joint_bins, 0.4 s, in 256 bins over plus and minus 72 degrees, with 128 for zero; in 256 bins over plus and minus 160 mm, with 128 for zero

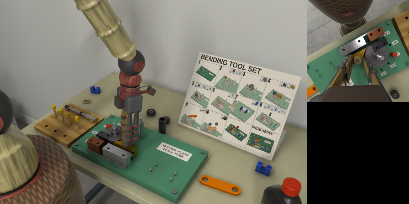R joints 0 -3 52 102 2 36 -173, 412 5 101, -14 2 -99, 16 99 0, 37. Torso joints 277. Base. Camera -3 -655 754, 53 65 -55, 76 -65 -3

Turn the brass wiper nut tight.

127 120 131 135 126 116 131 71 128 128 128 128
